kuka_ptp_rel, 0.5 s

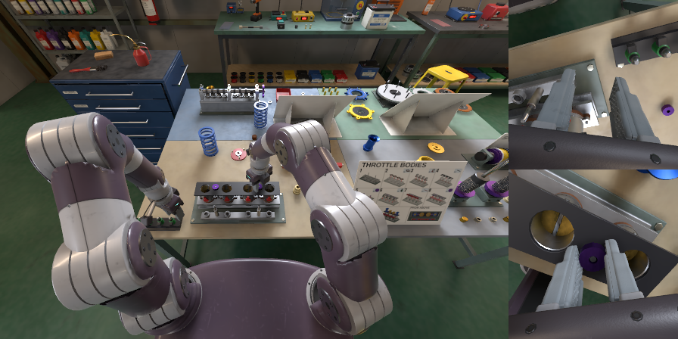R joints -22 35 29 79 0 37 165, 469 -20 908, 0 0 -100, 61 -80 0, 27. L joints 21 9 37 114 0 20 -45, 333 292 935, 0 0 -100, 42 91 0, 38. Torso joints 736. Base. Head 0 52. Camera 18 1 1604, 61 0 -79, 0 -100 0

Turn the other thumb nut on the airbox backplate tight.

R: PTP_REL {A1 -0.01, A2 0.00, A3 -0.02, A4 -0.01, A5 -0.06, A6 0.08, A7 -6.35}
R: GRIP(41.6)
